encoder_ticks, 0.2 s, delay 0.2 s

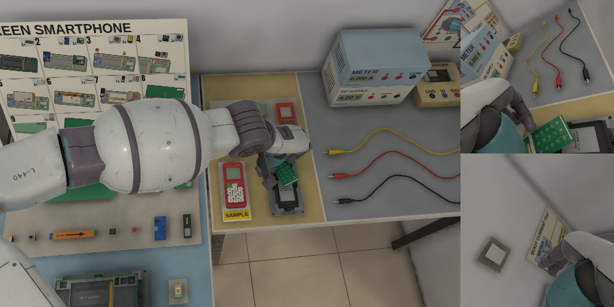R joints 32 110 37 137 -116 84 -8, 634 -364 422, 91 25 -34, 16 -95 -27, 119, tips 21 -14 152, 30 130 154, 6 130 155. L joints 146 32 -112 119 93 -38 12, 607 -86 47, -1 2 -100, -28 96 3, 19, tips 24 -30 134, 26 -85 136, 8 -55 88. Torso joints 278. Camera 296 160 861, 40 -15 -90, -23 -97 6
2417,3302,2467,3608,731,3005,1953,119,21,-14,152,30,130,154,6,130,155,3712,2416,774,3397,3109,1620,2185,19,24,-30,134,26,-85,136,8,-55,88,278

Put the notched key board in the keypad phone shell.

2416,3301,2466,3609,729,3005,1954,119,21,-14,152,30,130,154,6,130,155,3630,2447,846,3414,3234,1621,1833,5,24,-33,133,26,-81,134,8,-54,88,280
